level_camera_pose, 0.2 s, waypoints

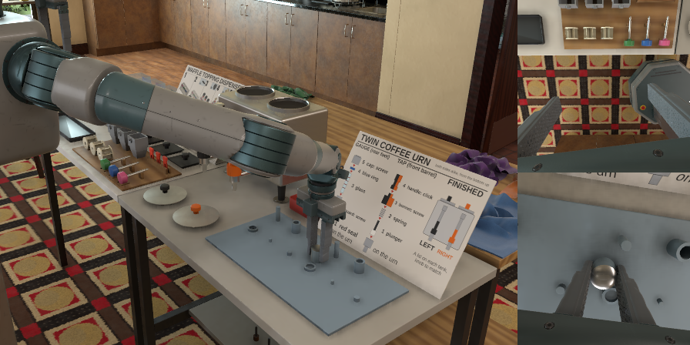R 155 761 1210, 0 100 0, 60 0 -80, 34. L -649 358 1810, 0 100 0, 71 0 -71, 128. Base. Camera 790, 0 41 91, 100 -1 0
R539690553500600500560500420034 L338590703500600500571500429128 B500500500

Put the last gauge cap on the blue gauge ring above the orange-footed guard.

R539690552500600501560500420024 L338590702
